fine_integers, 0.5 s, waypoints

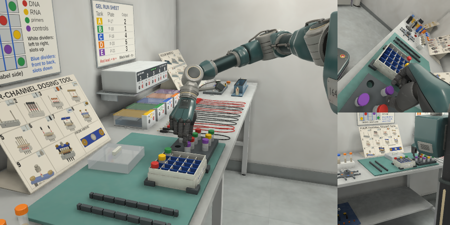R 420 -301 76, 0 0 -100, 29 96 0, 16, tips 15 24 124, 15 67 126, 6 43 74, -10 40 66, -21 39 59. Camera 420 603 439, 6 -96 -28, -100 -6 -2
41952,-30051,7579,4600,31034,18,1608,1523,2419,12432,1538,6719,12585,647,4335,7381,-1000,4017,6590,-2138,3899,5929

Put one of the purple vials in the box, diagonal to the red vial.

41924,-30009,6807,4622,31022,13,0,1528,2916,12445,1551,5791,12517,655,4412,7364,-1004,4023,6583,-2108,3900,5928
